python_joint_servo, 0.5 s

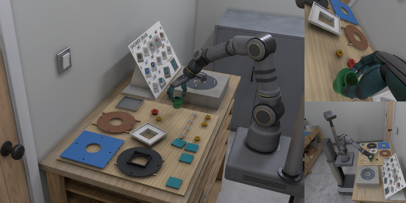R joints 16 9 -12 113 48 46 -88, 463 -96 94, 0 0 -100, 87 50 0, 30, tips 12 17 104, 18 59 105, 3 60 104. Torso joints 507. Base. Camera 64 1361 947, 29 -81 -50, -94 -35 2
arm.servo_j([0.279, 0.165, -0.203, 1.980, 0.837, 0.801, -1.532])
arm.gripper.move(0.030)
arm.move_thumb(0.012, 0.017, 0.104)
arm.move_index(0.018, 0.059, 0.105)
arm.move_middle(0.003, 0.060, 0.104)
torso.move(0.507)
base.move(0.000, 0.000, 0.000)

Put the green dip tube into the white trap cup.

arm.servo_j([0.424, 0.226, -0.304, 1.730, 0.776, 1.093, -1.560])
arm.gripper.move(0.015)
arm.move_thumb(0.013, 0.031, 0.101)
arm.move_index(0.017, 0.048, 0.103)
arm.move_middle(0.003, 0.057, 0.104)
